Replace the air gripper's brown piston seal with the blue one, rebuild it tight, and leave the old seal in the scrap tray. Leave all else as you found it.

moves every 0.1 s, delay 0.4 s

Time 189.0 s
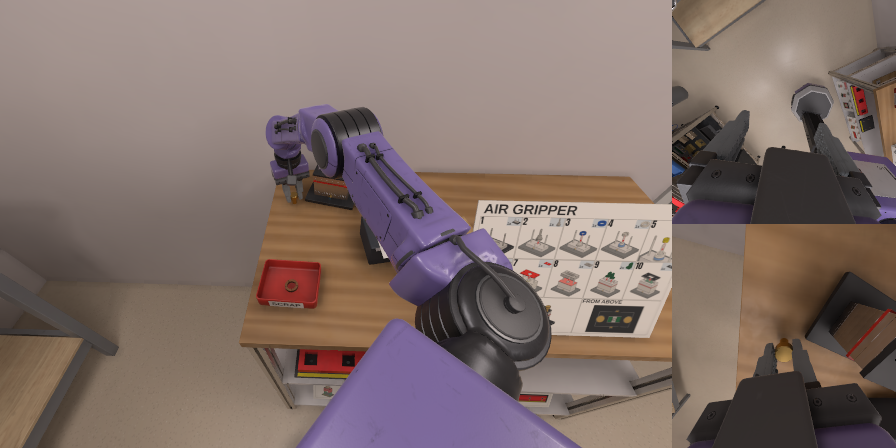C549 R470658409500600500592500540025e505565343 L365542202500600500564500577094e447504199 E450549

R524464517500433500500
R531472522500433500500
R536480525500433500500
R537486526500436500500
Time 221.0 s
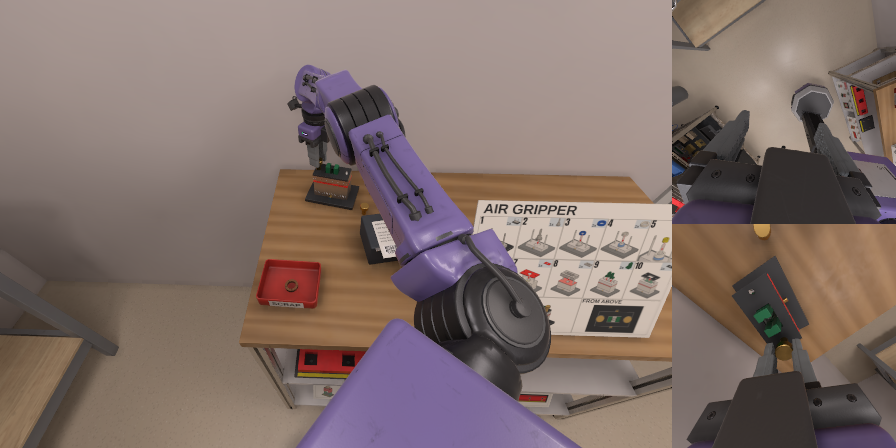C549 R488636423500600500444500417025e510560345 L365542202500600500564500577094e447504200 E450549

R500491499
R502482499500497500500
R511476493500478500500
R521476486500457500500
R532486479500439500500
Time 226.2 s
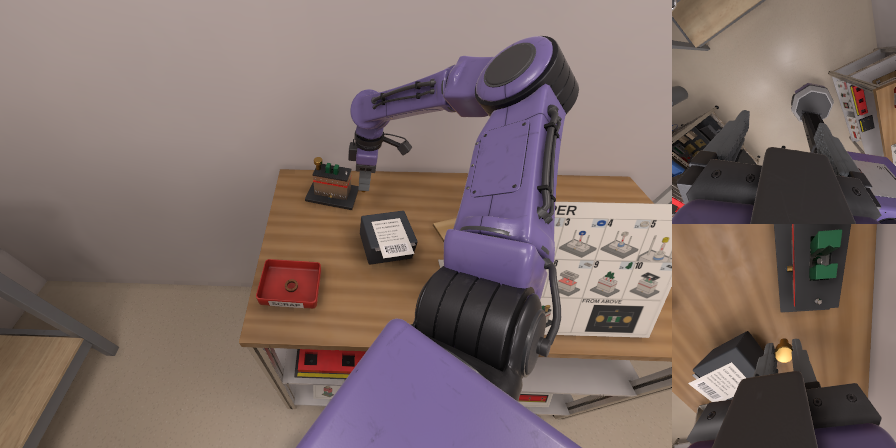C549 R520639403500600500504500600024e560544341 L365542202500600500564500577094e447504200 E450549

R480492525501444501500
R484495519501457501500
R490497511501473501500
hold
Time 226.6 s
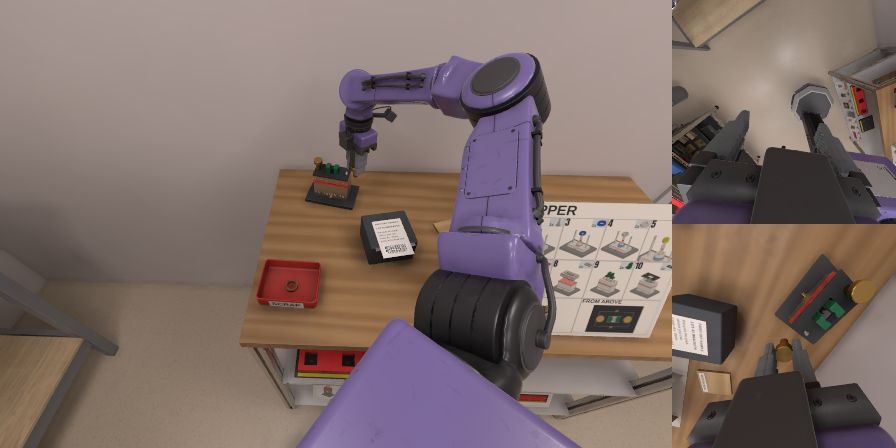C549 R513633411500600499436501577024e557550344 L365542202500600500564500577094e447504200 E450549

R497499502
hold
hold
hold
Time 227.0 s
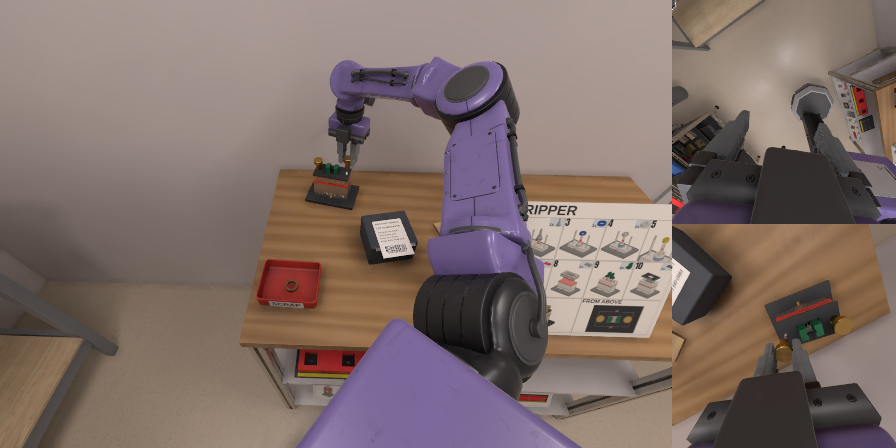C549 R509631417500600500409500540024e550553347 L365543202500600500564500577094e448503200 E450549

R500499500
hold
hold
hold
R500505500
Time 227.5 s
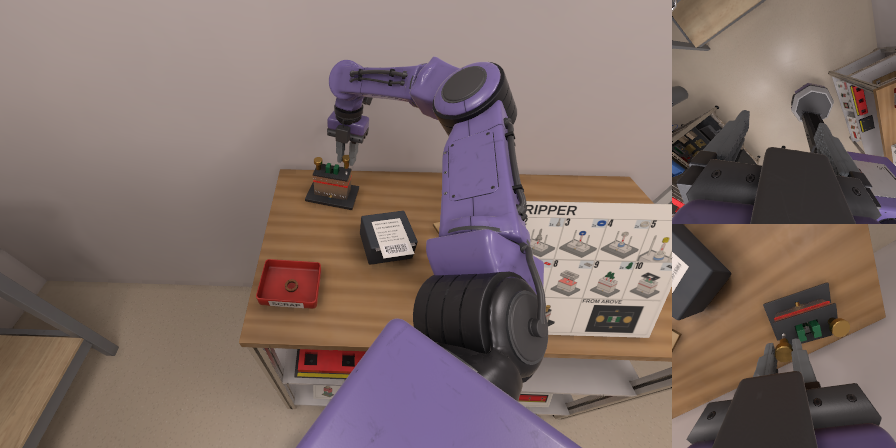C549 R508631417500600500407500538024e549554347 L365543202500600500564500577094e447504200 E450549

R500511499499500499500
R501515499
R500515500
R500511500500500500500
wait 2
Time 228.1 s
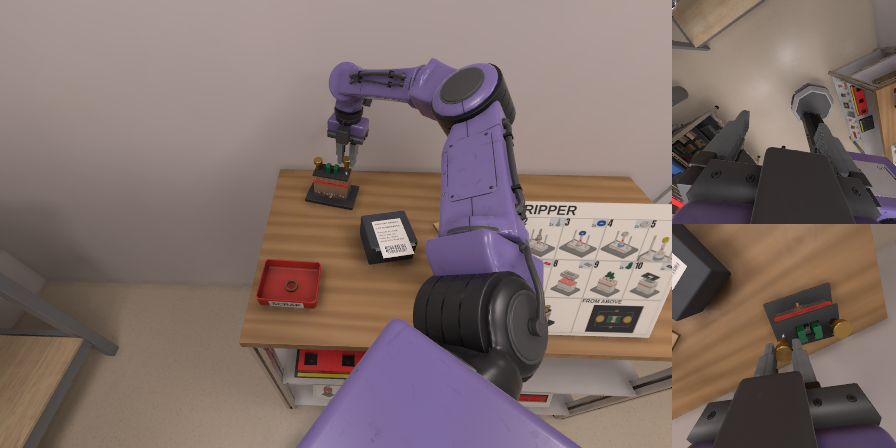C549 R508633417500600500407500538024e549554347 L365542202500600500564500577094e447504200 E450549

hold
hold
R500500499500525500500e500499500
R500500499500550500500
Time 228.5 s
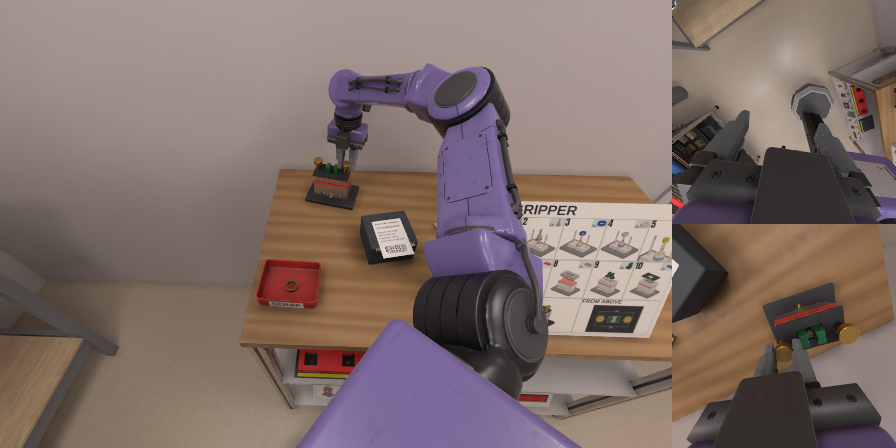C549 R508636417500600499407500538024e548555348 L365542202500600500564500577094e447504200 E450549

R500500499500570500500
R500500499500579500500
R500500499500582500500
R500500499500583499500
R500500499500583499500
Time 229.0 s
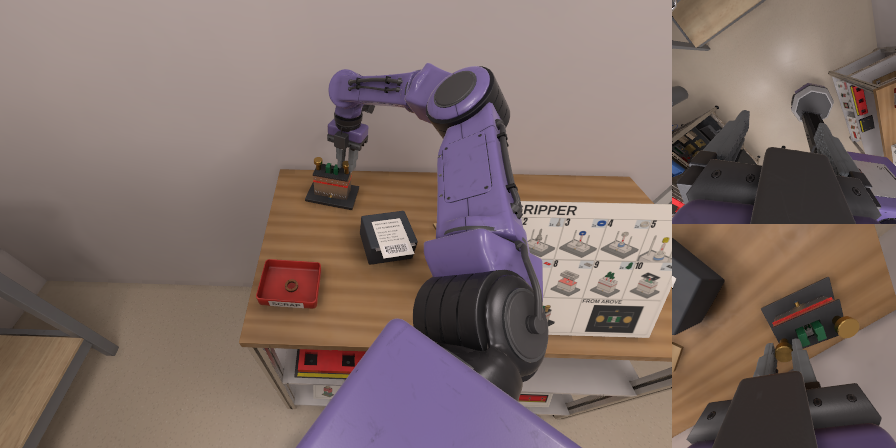C549 R508636417500600499416500555024e547555348 L365543202500600500564500577094e447504200 E450549

R500500499500583499500e483489497
R500500499500584499500
R500500499500584499500
R500500499500584499500
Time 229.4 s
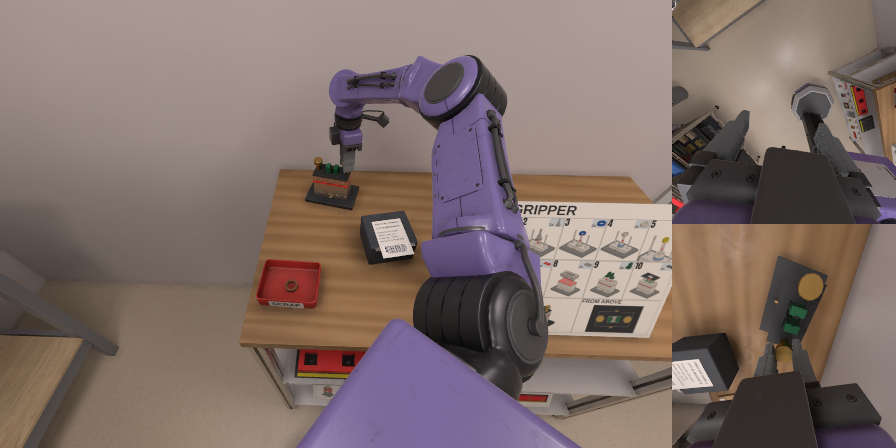C549 R508637417500600500487500599024e543551347 L365543202500600500564500577094e447504200 E450549

R500500500500583499500
R500500500500583499500
R500500500500583500500e480495497
R500500500500584500500
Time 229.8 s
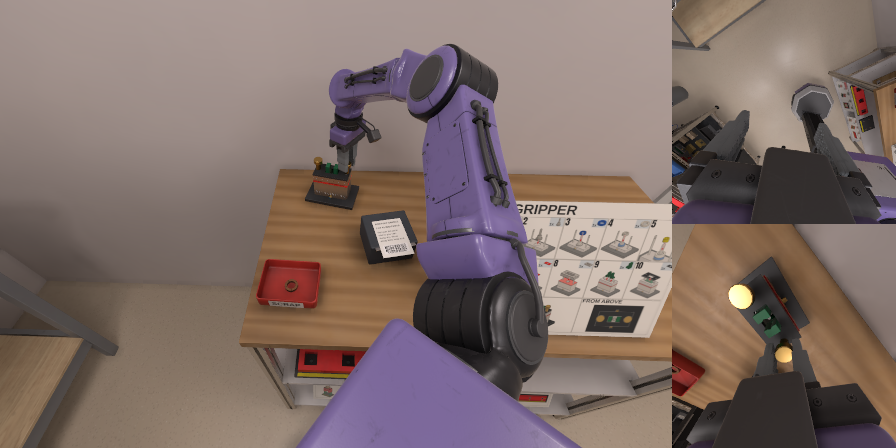C549 R508636417500600500569500572024e538547346 L365542202500600500564500577094e447503200 E450549

R500500500500584500500
R500500500500584499500
R500500500500583499500
R500500499500583499500
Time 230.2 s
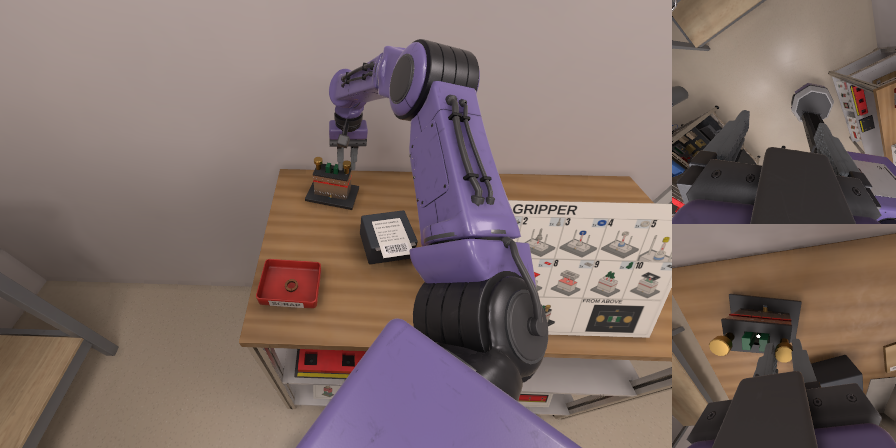C549 R508636417500600500600500491024e531545345 L365542202500600500564500577094e447504200 E450549

R500499499500575499500
R500499499500534500500
R501500499500486500518
R501500499499447500500
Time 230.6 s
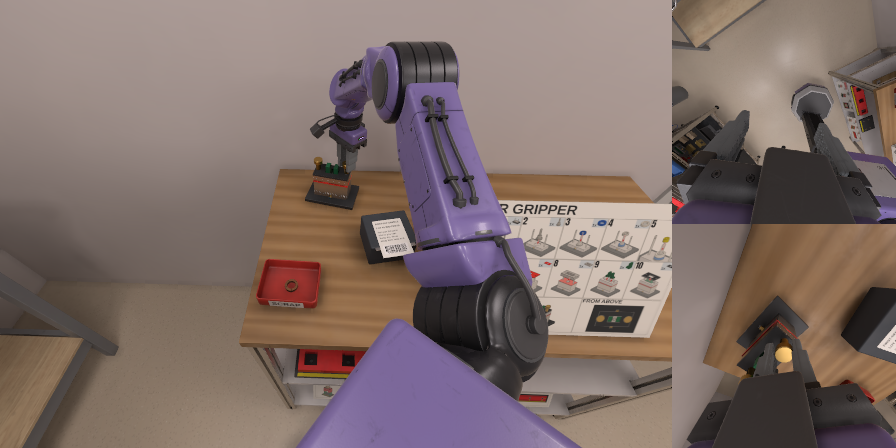C549 R508636417500600500555500417024e525544344 L365542202500600500564500577094e447503200 E450549

R501499500500427500500
R500499500500419500500
R500500501500417500500e524502505
R499500500500417500500
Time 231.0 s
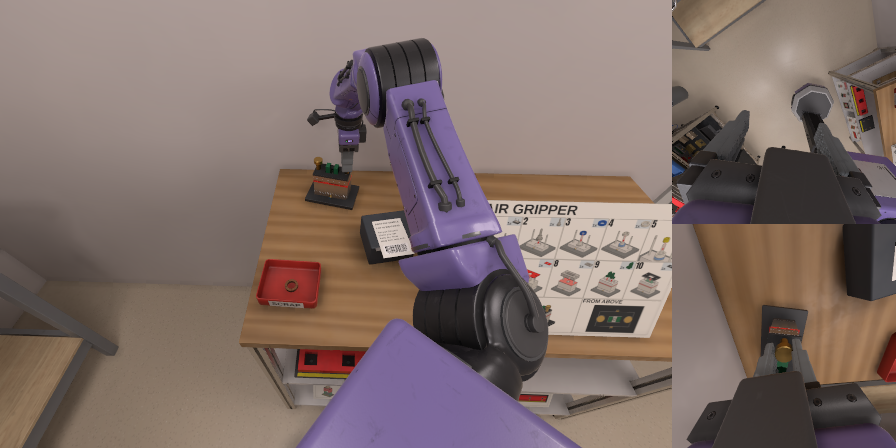C549 R508636417500600500509500400036e521544343 L365542202500600500564500577094e448504199 E450549

R500500500500417500500
R500499500500417500500
R500499500500417500500
R500500500500417500500
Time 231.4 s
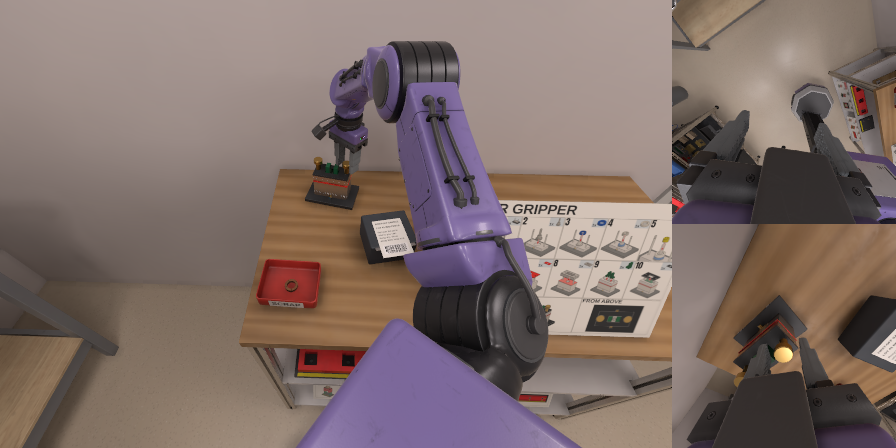C549 R508636417500600500578500438042e526544344 L365542202500600500564500577094e447504200 E450549

R500500500500417500500
R500500500500416500500e522512504
R500500500500416500500
R500499500500417500500
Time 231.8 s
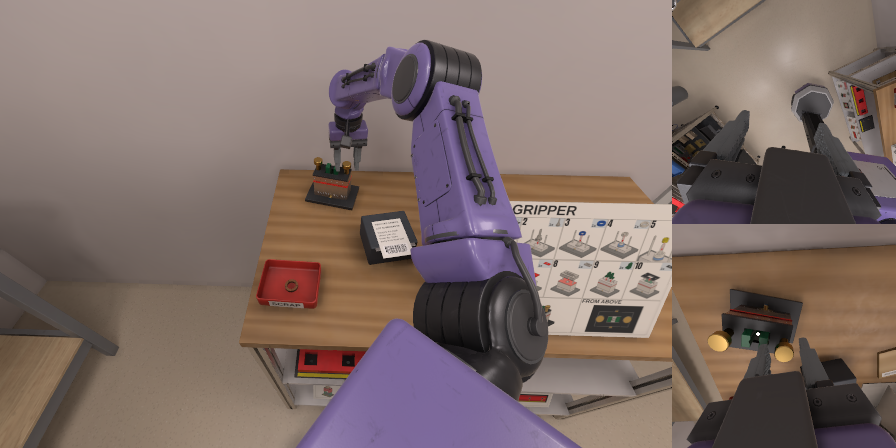C549 R508637417500600500598500522042e533546346 L365543202500600500564500577094e447504200 E450549

R500499500500425501474
R500499500500467500500
R500500500500515500500
R500500499500553500500
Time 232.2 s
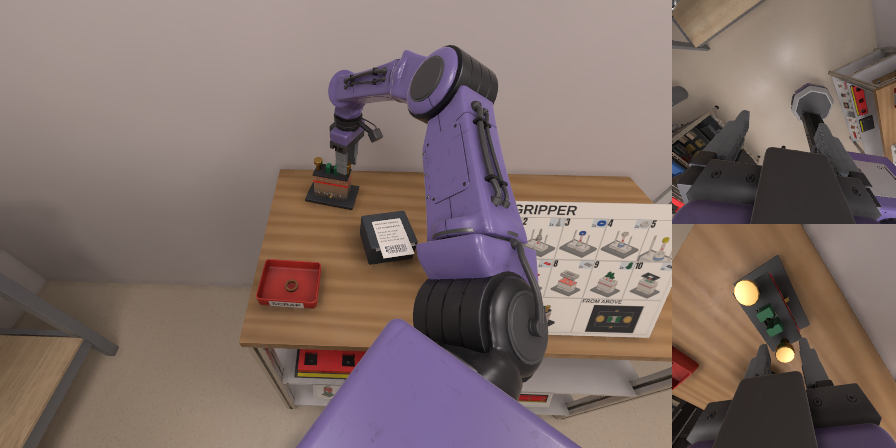C549 R508637417500600500544500590042e540549347 L365542202500600500564500577094e447504200 E450549

R500500499500573500500e485490498
R500500499500581500500
R500500499500583499500
R500500499500584499500
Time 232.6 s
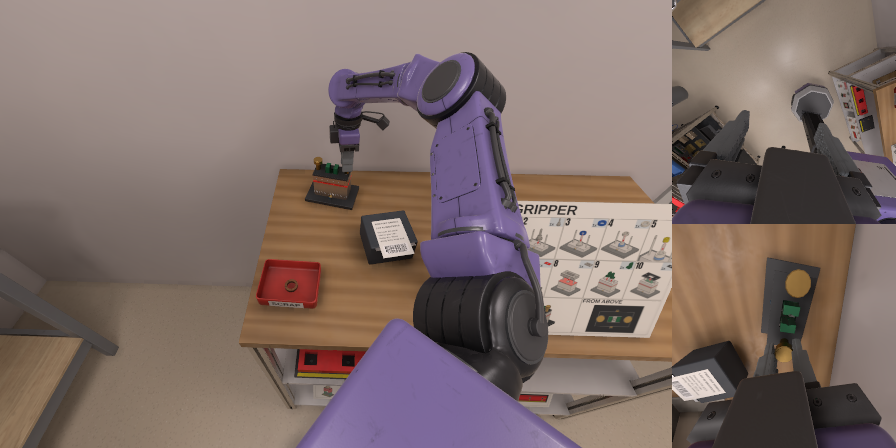C549 R508636417500600500496500600024e543550347 L365542202500600500564500577094e447503199 E450549

R500500499500584499500
R500500499500584499500e480494497
R500500499500584499500
R500500499500583500500
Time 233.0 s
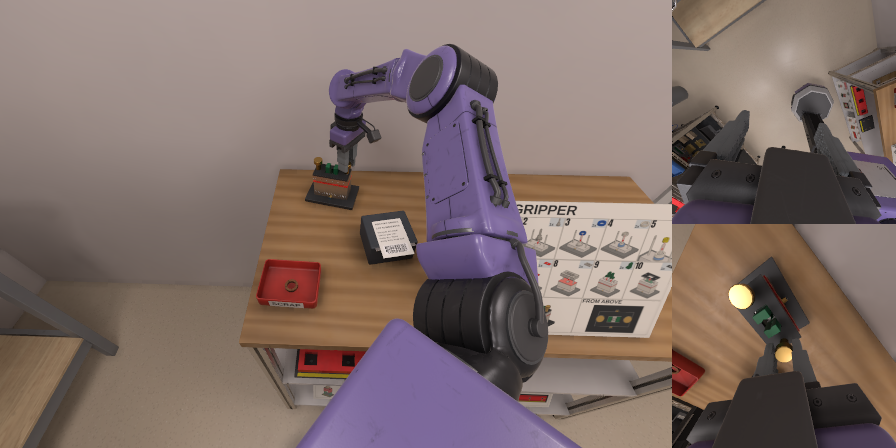C549 R508636417500600500569500573024e538547346 L365542202500600500564500577094e447504200 E450549

R500500499500583500500
R500500499500583500500
R500500499499584499500
R500500499499584499500
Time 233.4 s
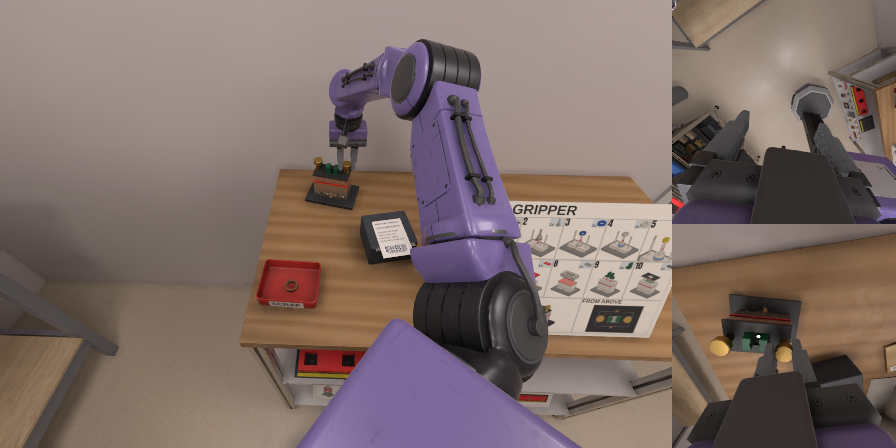C549 R508637417500600500600500491024e532545345 L365542202500600500564500577094e447504200 E450549

R500500499500580499500
R500500499500559499500
hold
hold
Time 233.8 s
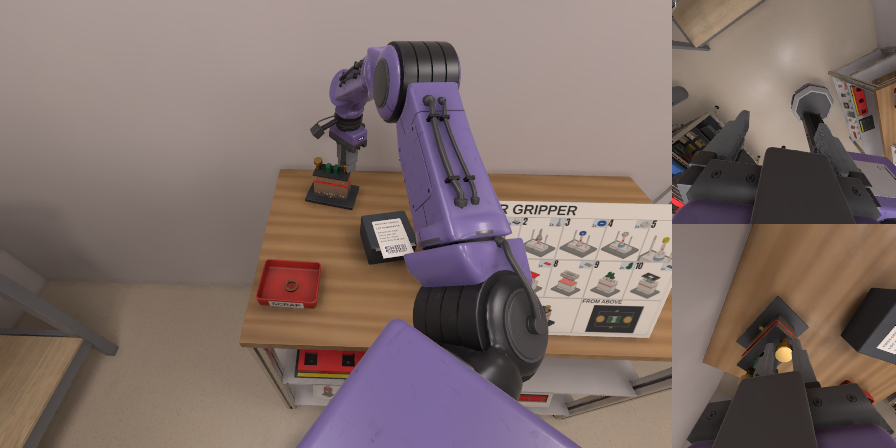C549 R508637417500600500556500417024e525544344 L365542202500600500564500577094e447503200 E450549

hold
hold
hold
R500500499500475500518
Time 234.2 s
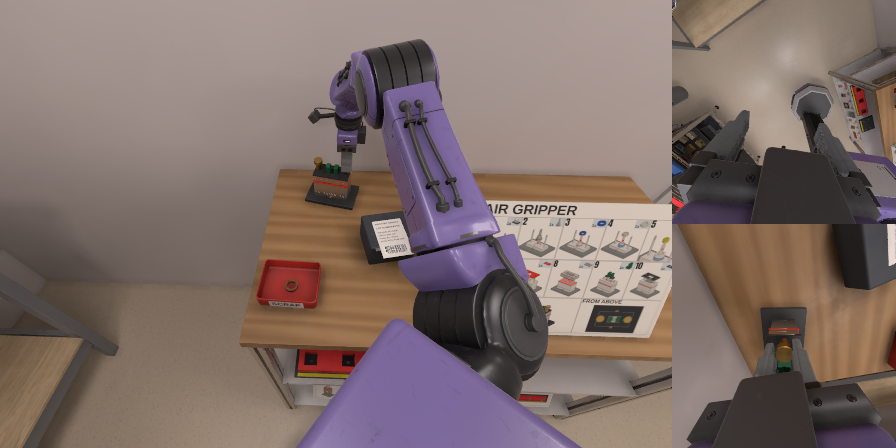C549 R508637417500600500489500401024e519544343 L365542202500600500564500577094e447503200 E450549

R500500499500450500500
R500499500500429500500
R501499500500421500500
R501499501500418500500
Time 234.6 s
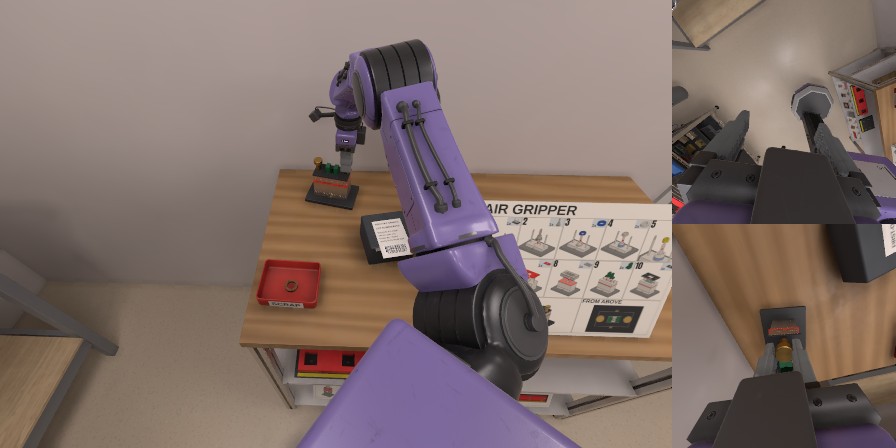C549 R508637417500600500484500401024e519544342 L365542202500600500564500577094e447504200 E450549

R500500500500417500500
R500499500500417500500e525504506
R500500500500417500500
R500499500500417500500
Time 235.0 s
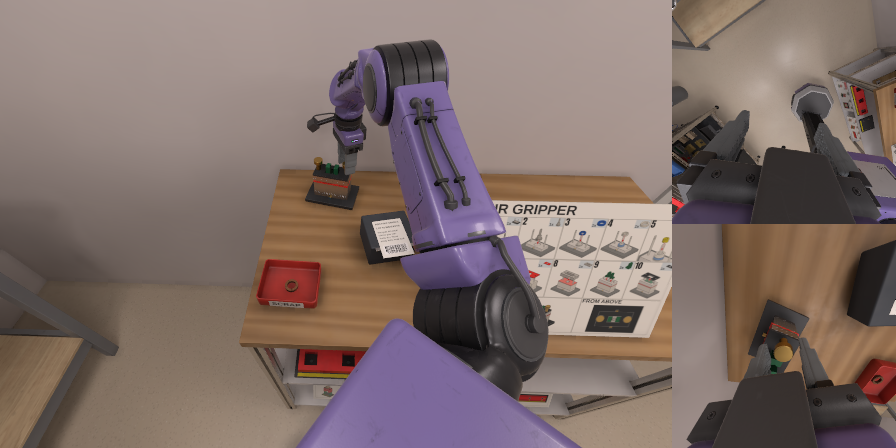C549 R508637417500600500544500410042e523544343 L365543202500600500564500577094e447504200 E450549

R500499500500417500500
R500500500500417500500
R500500500500417500500
R500500500500417500500
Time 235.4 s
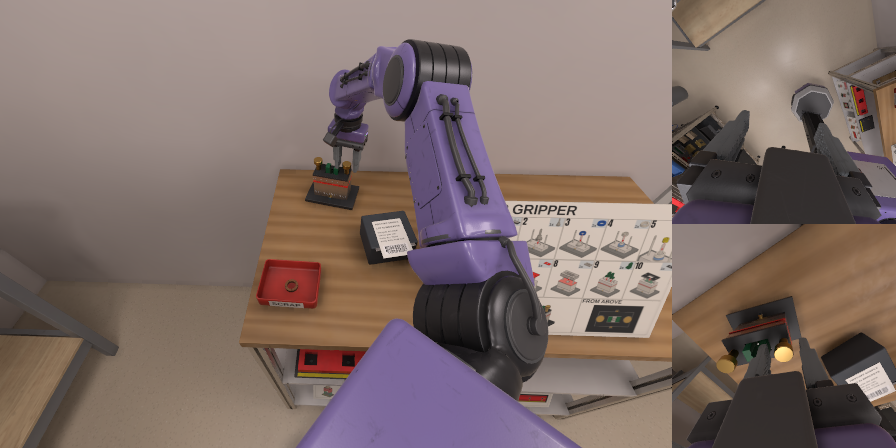C549 R509637417500600500597500477042e530545345 L365543202500600500564500577094e447504200 E450549

R500499500500416500500
R500500500500416500500e520514504
R500500500500425500474
R500500501500467500500
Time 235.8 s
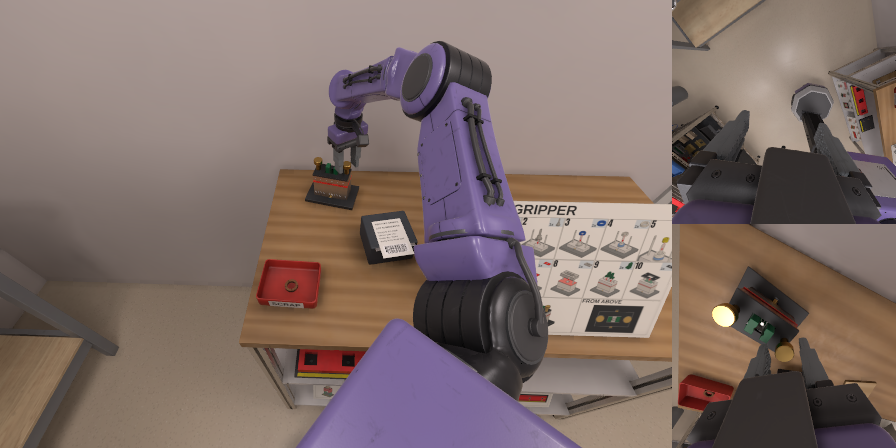C549 R508637417500600500579500562042e537547346 L365543202500600500564500577094e447504200 E450549

R500500500500515500500
R500500499500553500500
R500500499500573500500
R500500499500580500500
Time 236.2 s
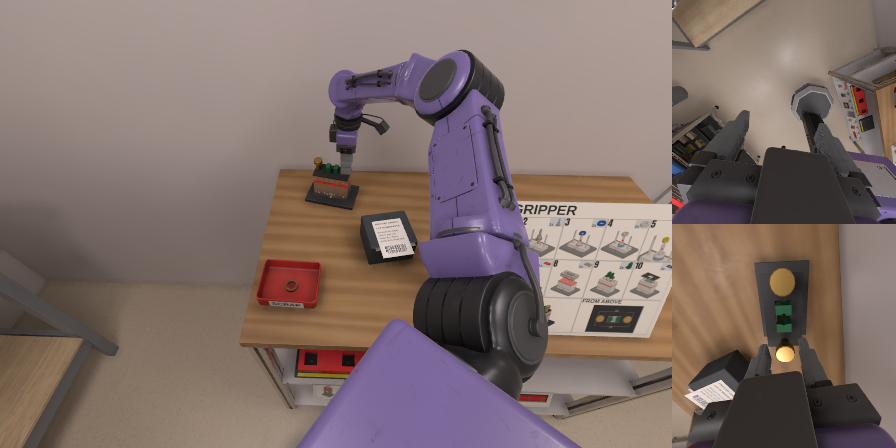C549 R508637417500600500502500600027e543550347 L365542202500600500564500577094e447504200 E450549

R500499500500583500500e481490497
R500499500500583499500
R500499500500584499500
R500499500500584499500
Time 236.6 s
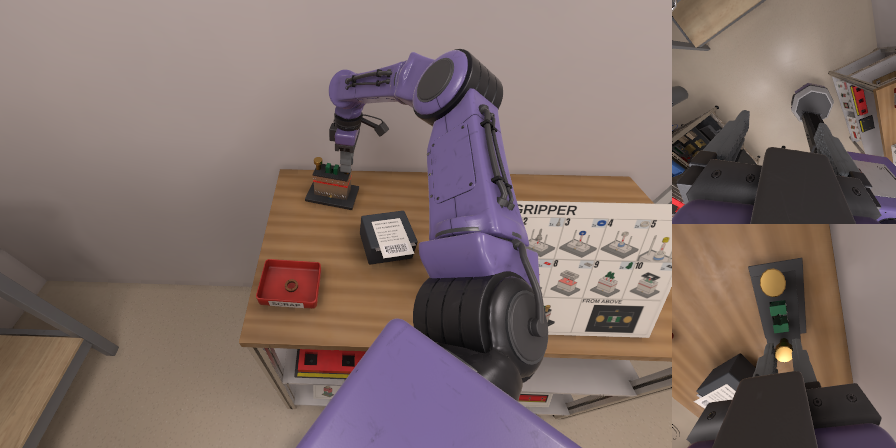C549 R508637417500600500531500595024e541549347 L365542202500600500564500577094e447504200 E450549

R500499500500584500500
R500499500500583500500
R500499500500583499500e480496496
R500499500500583499500
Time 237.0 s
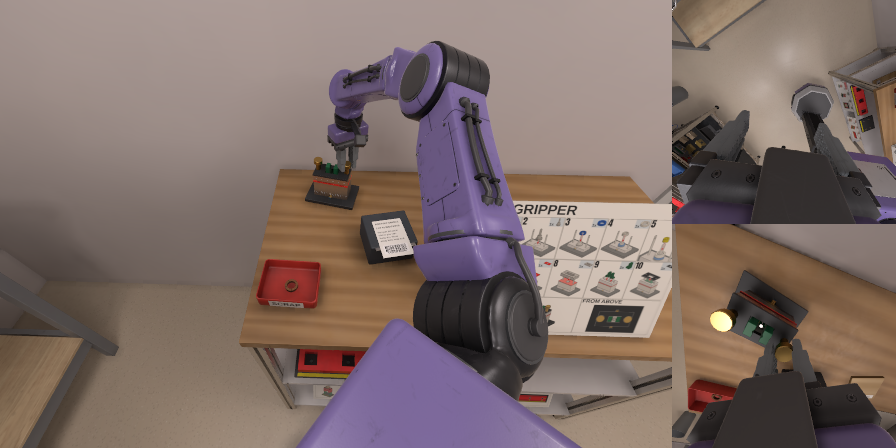C549 R508637417500600500594500535024e535546346 L365542202500600500564500577094e447504200 E450549

R500499500500584499500
R501499500500584499500
R501499500500575499500
R501499500500534499500
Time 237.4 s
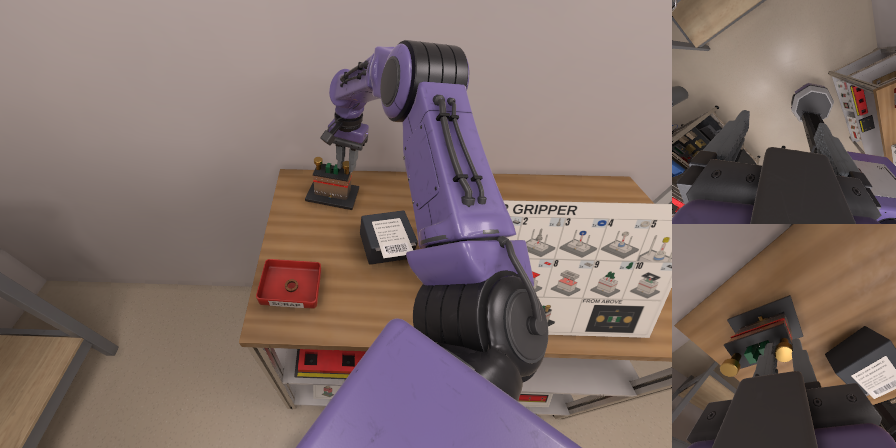C549 R508637417500600499586500449024e528544344 L365542202500600500564500577094e447504200 E450549

R501499499500485499517
R501499499500447499500
R500499499500427500500
R500500500500420500500
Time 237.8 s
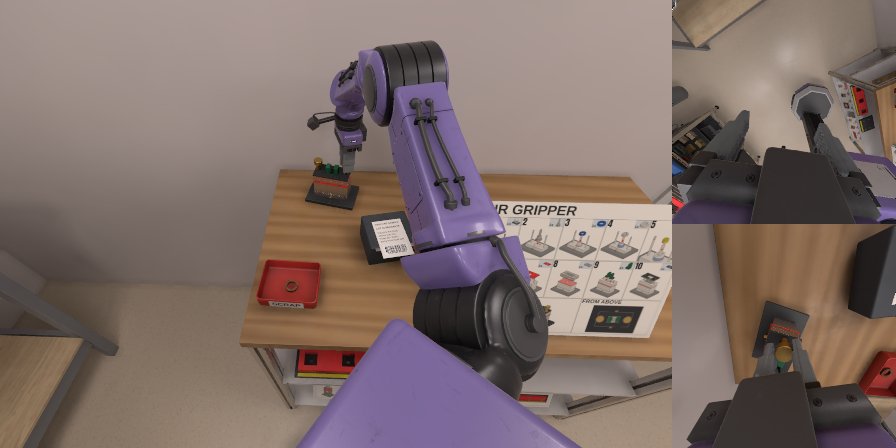C549 R508637417499600500515500401024e522544343 L365543202500600500564500577094e448504200 E450549

R500500500500417500500
R500500500500417500500
R500500500500417500500e524506505
R500500500500417500500
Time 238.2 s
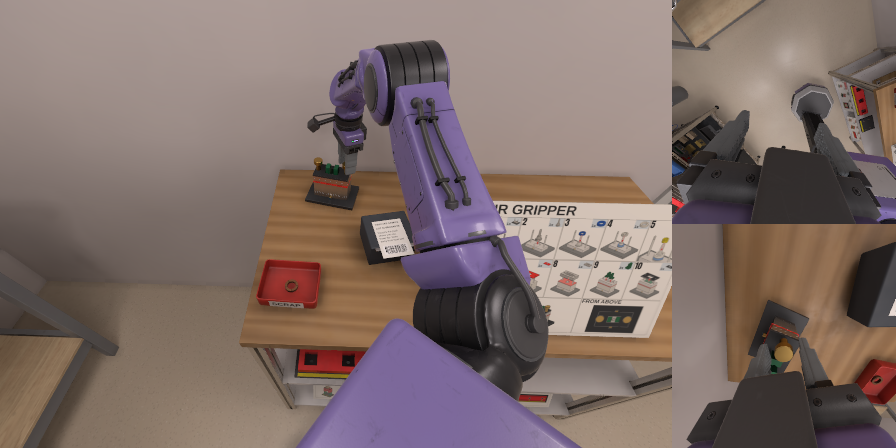C549 R508637417500600500544500410041e523544344 L365543202500600500564500577094e447504200 E450549

R500499500500417500500
R500499500500417500500
R500500500500417500500
R500500500500416500500
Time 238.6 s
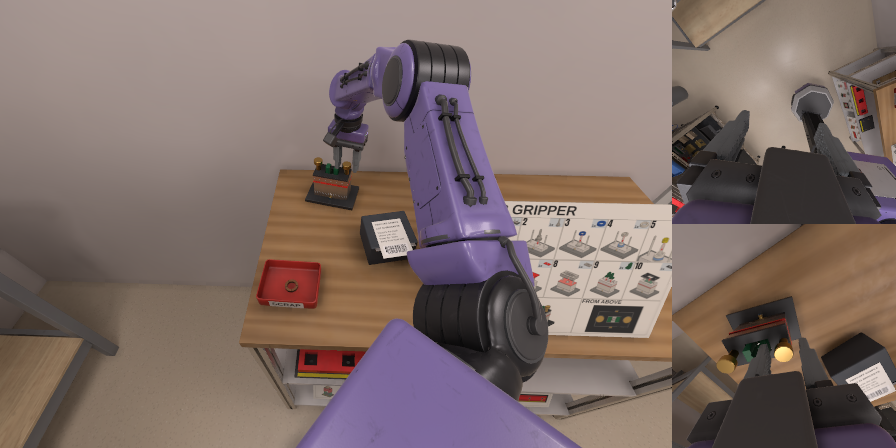C549 R509637417500600500597500477041e530545345 L365543202500600500564500577094e447504200 E450549

R500500500500416500500
R500499500500416500500e520513504
R500499500500425500474
R500499501500467500500
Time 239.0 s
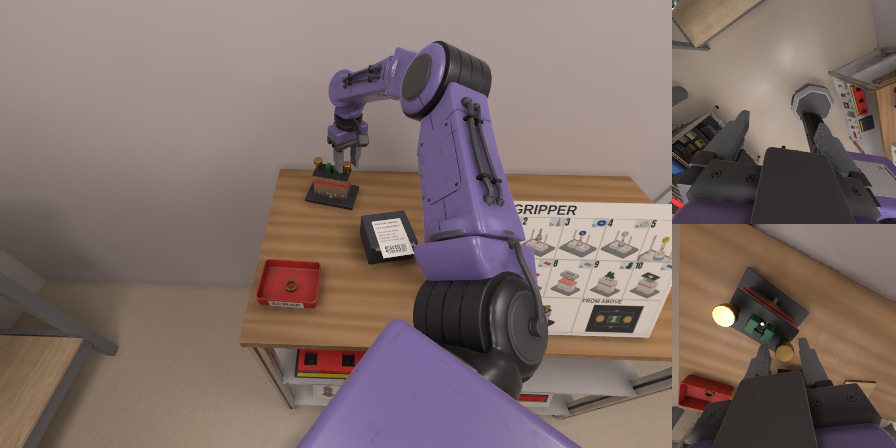C549 R508637417500600500579500562041e537547346 L365542202500600500564500577094e447504200 E450549

R500500500500515500500
R500500499500554500500
R500500499500573500500
R500500499500580500500e483489497
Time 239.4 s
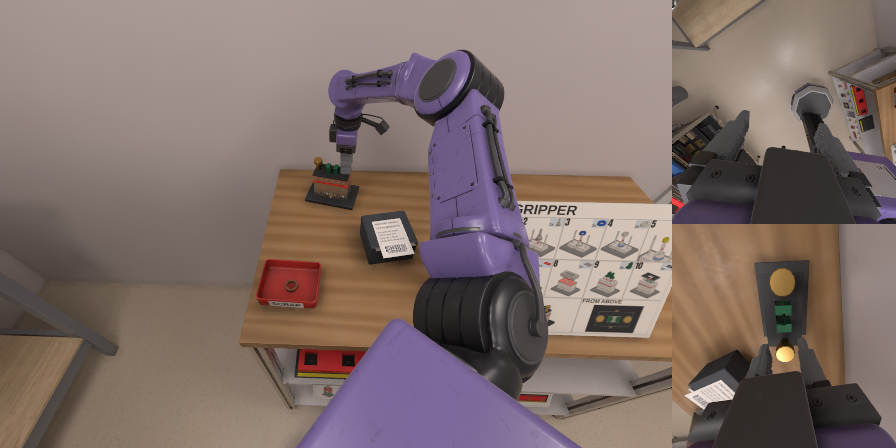C549 R508636417500600500502500600025e543550347 L365542202500600500564500577094e447504200 E450549

R500500499500582499500
R500500499500583499500
R500500499500584499500
R500500499500584499500
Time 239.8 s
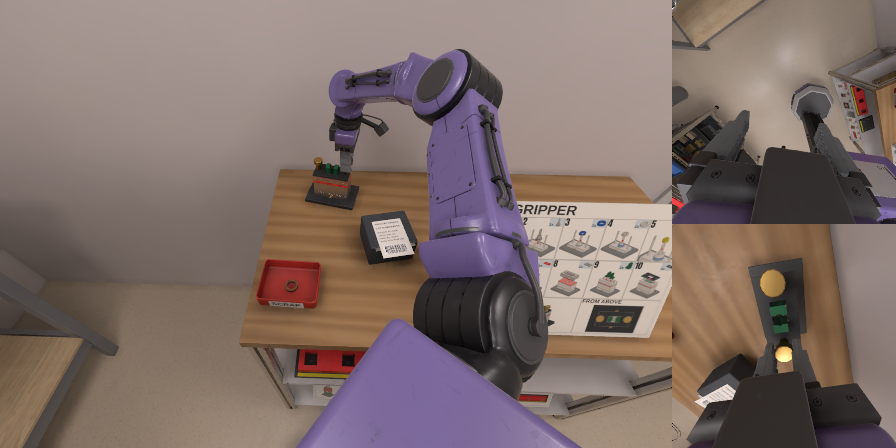C549 R508637417500600500532500595024e541549347 L365543202500600500564500577094e447504200 E450549

R500500499500584499500e480495496
R500500499500584499500
R500500499500583499500
R500500499500583499500
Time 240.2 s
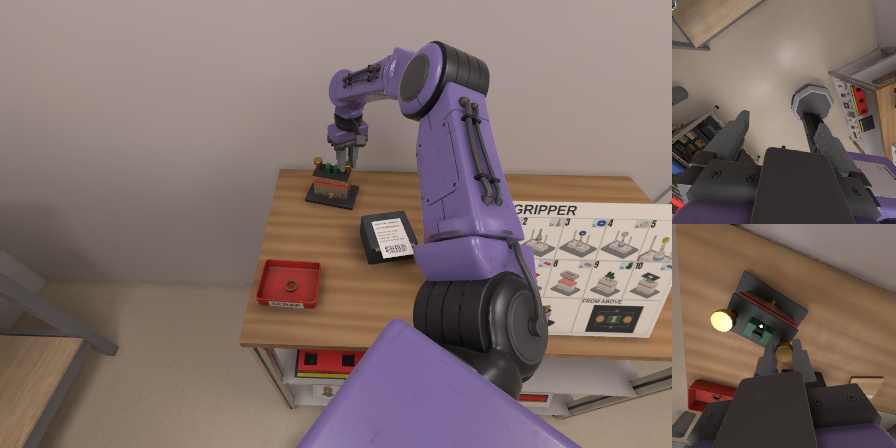C549 R508637417500600500593500536024e534546346 L365542202500600500564500577094e447503200 E450549

R500500499500583499500
R500500499500584499500
R500500499500580499500
R500499499500559499500
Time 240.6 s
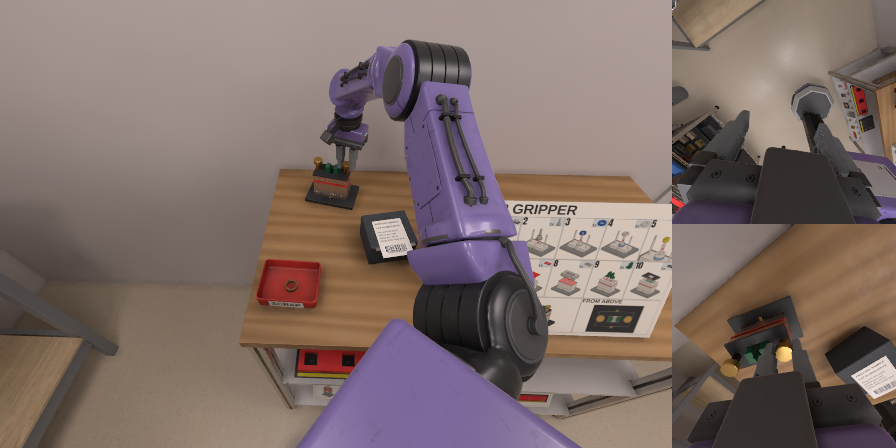C549 R508636417500600500586500449024e528544344 L365542202500600500564500577094e447504200 E450549

hold
hold
R500499499500505500500
hold
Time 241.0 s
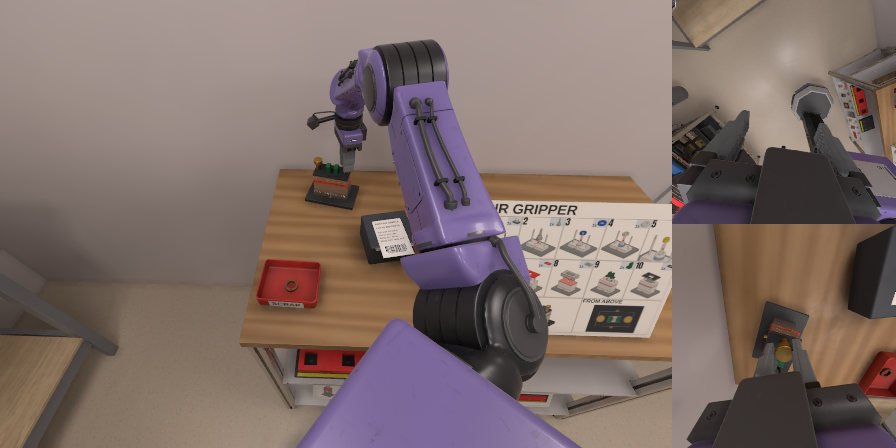C549 R508636417500600500514500401024e521544343 L365542202500600500564500577094e447503200 E450549

hold
R500499499500475500518
R500499499500450500500
R500499500500430500500
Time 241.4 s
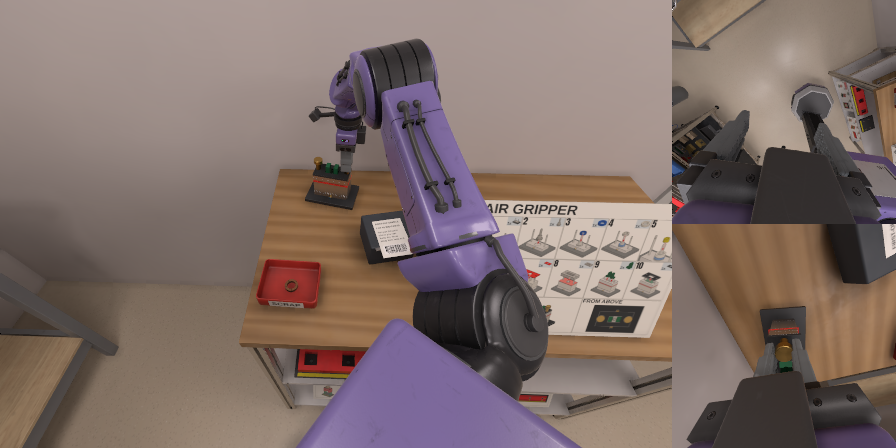C549 R508636417500600500485500401024e519544342 L365542202500600500564500577094e447504199 E450549

R500500500500421500500
R500500501500418500500
R500500500499417500500
R500500500499417500500
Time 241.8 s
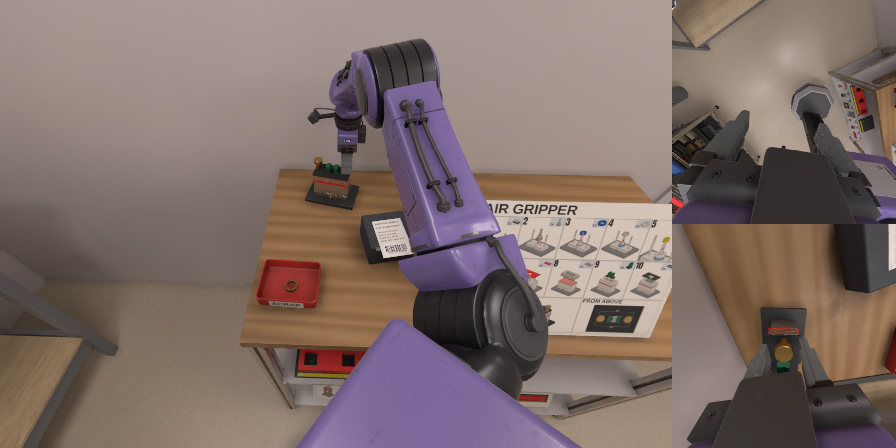C549 R508636417500600500504500400042e520544343 L365542202500600500564500577094e447504200 E450549

R500500500499417500500e525505504
R500500500500417501500
R500499500500417501500
R500499500500417501500
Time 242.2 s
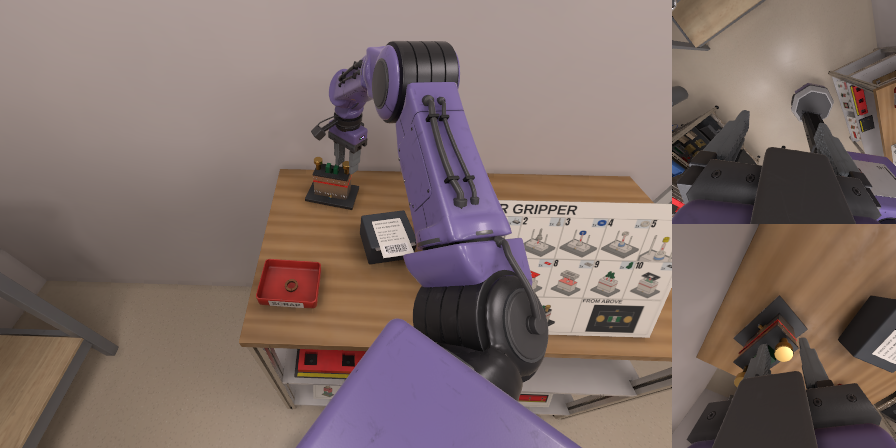C549 R508636417500600500578500437042e526544344 L365542202500600500564500577094e447503200 E450549

R500500500500417500500
R500500500500416500500
R500500500500416500500
R500500500500417500500
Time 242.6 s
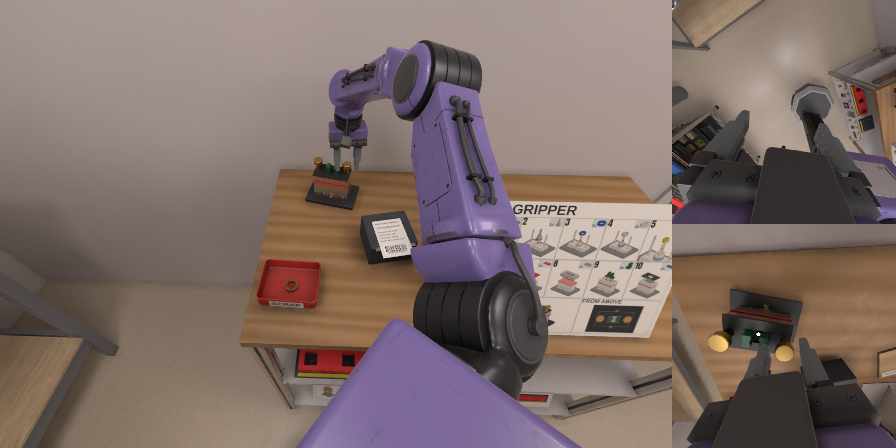C549 R508637417500600500598500522042e534546346 L365543202500600500564500577094e447504200 E450549

R500500500500425500474e518513503
R501500500500466500500
R501500500500515500500
R501500499500554500500
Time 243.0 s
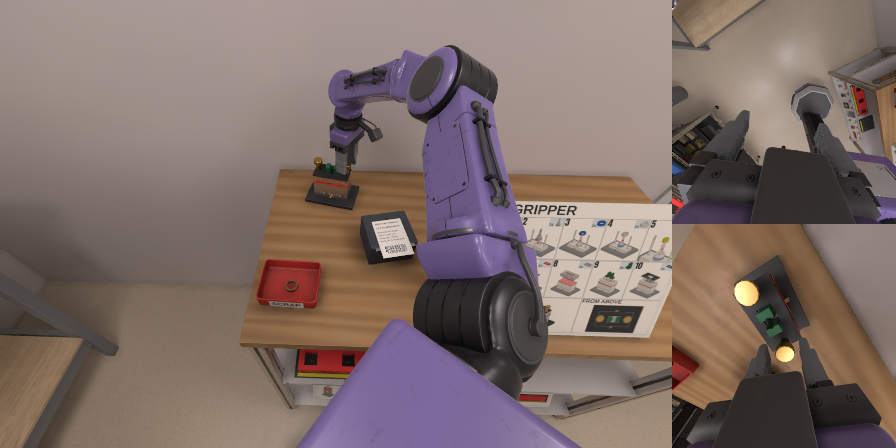C549 R508637417500600499544500590042e540549347 L365543202500600500564500577094e447504200 E450549

R500500499500573500500
R500500499500581500500
R500500499500583500500
R500500499500584499500
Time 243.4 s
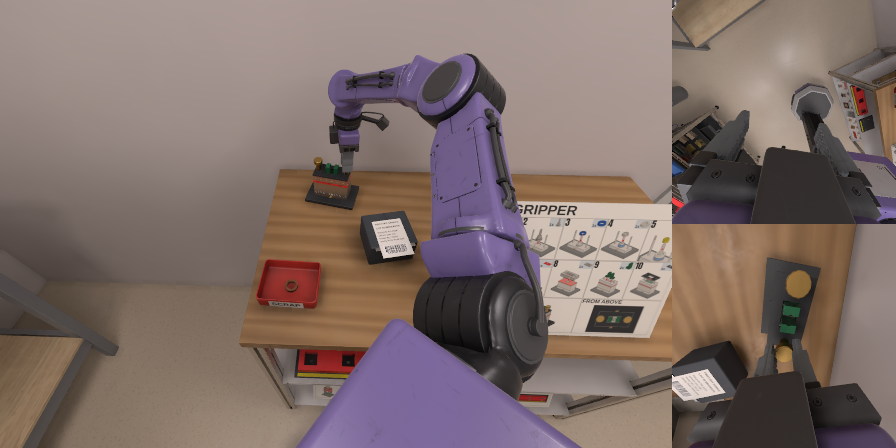C549 R508637417500600500495500600025e543551347 L365542202500600500564500577094e447504199 E450549

R501500499500585499500
R501500499500585499500e479493496
R501500499500585499500
R500499499500585499500
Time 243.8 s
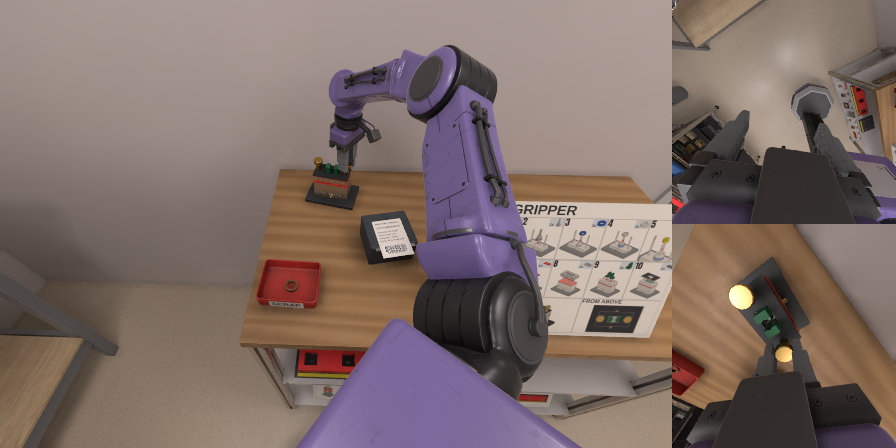C549 R508637417500600500568500573025e538548346 L365542202500600500564500577094e447504200 E450549

R500499499500584499500
R500499499500584499500
R500499499500584499500
R500499499500584499500
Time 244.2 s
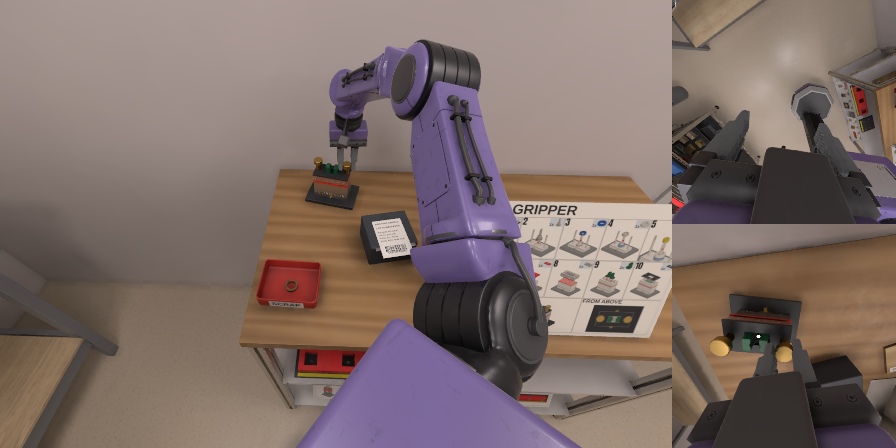C549 R508637417500600500600500492025e532545345 L365542202500600500564500577094e448504200 E450549

R500499499500575499500
R500499499500533499500
R500499499500485500517
R500499499499447500500
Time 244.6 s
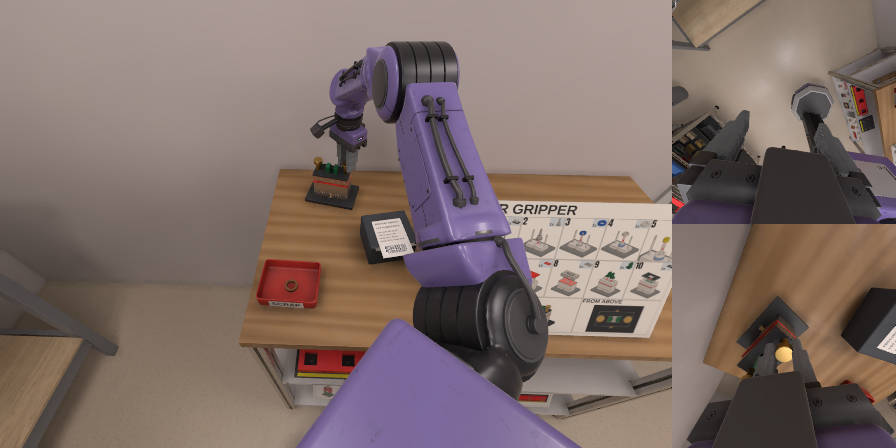C549 R508636417500600500555500417025e524544343 L365542202500600500564500577094e447503199 E450549

R500499500499427500500e522501505
R500500500500420500500
R500500501500418500500
R500500500500417500500
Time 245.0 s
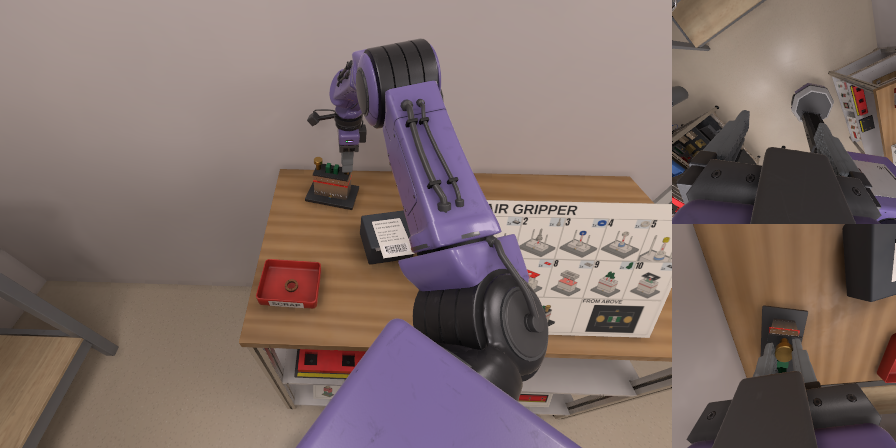C549 R508637417500600500509500400037e520544343 L365542202500600500564500577094e447503200 E450549

R500500500500417500500
R500499500500416500500
R500499500500417501500
R500499500500417501500
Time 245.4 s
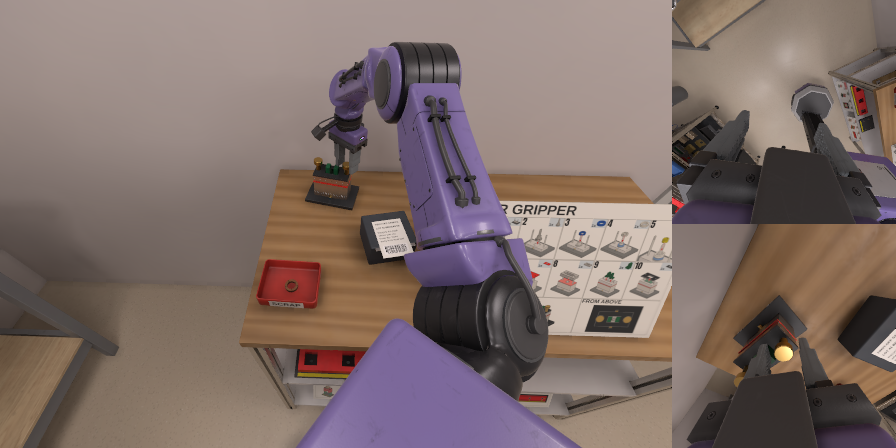C549 R508637417500600500578500437042e527544344 L365543202500600500564500577094e447504200 E450549

R500500500500417500500
R500500500500416500500e522512504
R500500500500416500500
R500500500500417500500
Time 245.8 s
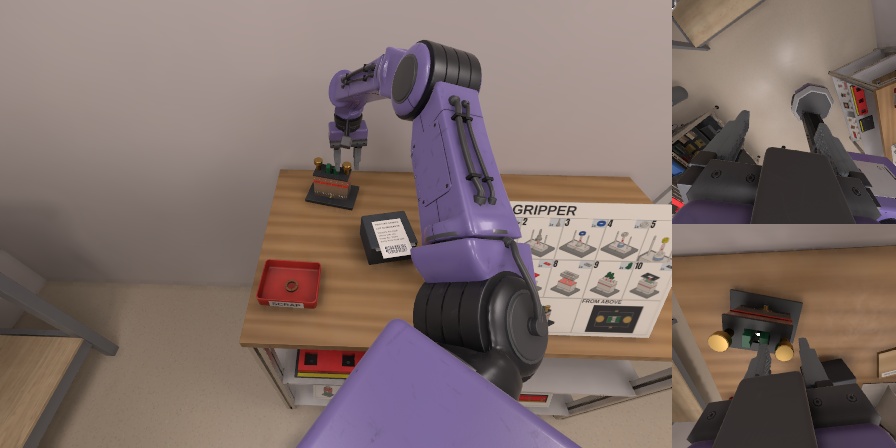C549 R508637417500600500598500522042e534546346 L365543202500600500564500577094e447504200 E450549

R500500500500425500474
R500500500500467500500
R500500500500515500500
R500500499500554500500
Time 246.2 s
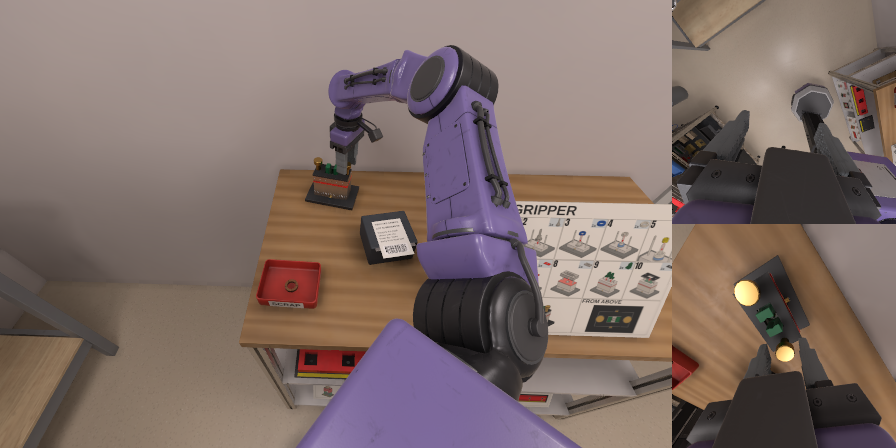C549 R508637417500600500544500590042e540549347 L365543202500600500564500577094e447504200 E450549

R500500499500573500500e486491498
R500500499500580500500
R500500499500582500500
R500500499500583499500
